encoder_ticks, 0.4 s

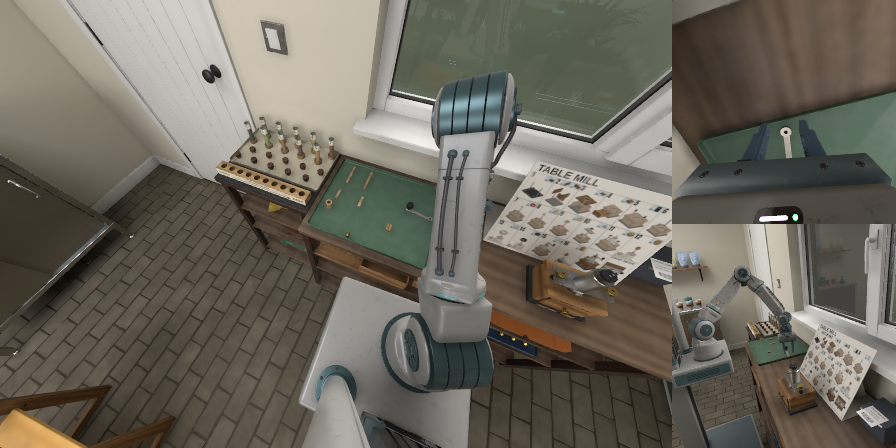R joints -22 47 -35 111 45 36 61, 534 -38 57, 0 1 -100, -97 23 0, 42. Torso joints 540. Base. Camera -14 173 755, 47 18 -87, 35 -94 0
1796,2582,1654,3313,2565,2459,2744,42,540,0,0,2048

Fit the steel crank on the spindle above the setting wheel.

1777,2605,1675,3302,2577,2443,2757,39,540,0,0,2048
